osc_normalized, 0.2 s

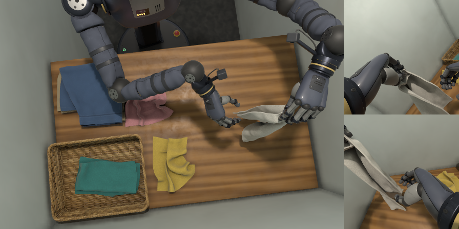R 597 176 302, 31 76 -58, 93 -37 0, 36, tips 15 21 124, 21 72 126, 4 72 125, -13 73 122, -28 75 109. L 649 256 472, 43 -38 -82, -61 55 -57, 0, tips 15 -46 122, 22 -60 127, 3 -57 126, -13 -49 121, -28 -50 110. Base. Camera 615 -68 1169, -9 3 -100, 31 95 0

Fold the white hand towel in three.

[0.018, 0.096, -0.047, 0.000, 0.000, 0.000, 0.24, 0.000, 0.000, 0.000, 0.000, 0.000, 0.000, 0.000, 0.000, 0.000, 0.000, 0.000, 0.000, 0.000, 0.000, 0.000, 0.000, 0.000, 0.000, 0.000, 0.000, 0.000, 1.00, 0.000, 0.000, 0.000, 0.000, 0.000, 0.000, 0.000, 0.000, 0.000, 0.000, 0.000, 0.000, 0.000, 0.000, 0.000, 0.000, 0.000, 0.000]
